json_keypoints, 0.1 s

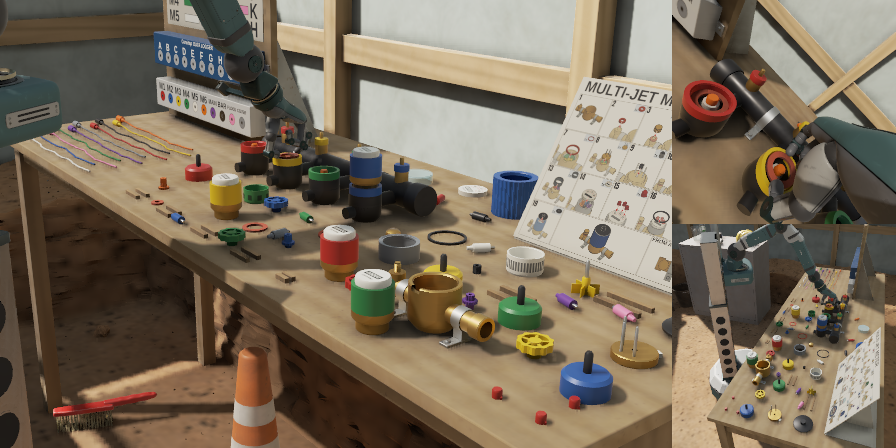R 618 -248 60, 0 0 -100, 90 -43 0, 25, tips 17 20 107, 17 74 107, 6 45 64. Base. Camera -943 -1023 504, 87 37 -32, 39 -92 1
{"arm": {"points": [618.1, -247.8, 179.9, 597.8, -238.3, 59.9, 638.4, -257.5, 59.9], "thumb": [17.2, 19.5, 106.6], "index": [16.8, 74.0, 107.4], "middle": [6.4, 44.9, 64.4]}, "base": [0.0, 0.0, 0.000]}

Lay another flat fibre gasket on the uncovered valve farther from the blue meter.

{"arm": {"points": [617.5, -248.2, 189.9, 596.6, -238.1, 69.9, 638.5, -258.4, 69.9], "thumb": [16.7, 17.6, 107.1], "index": [16.8, 76.0, 107.4], "middle": [6.4, 44.9, 64.3]}}
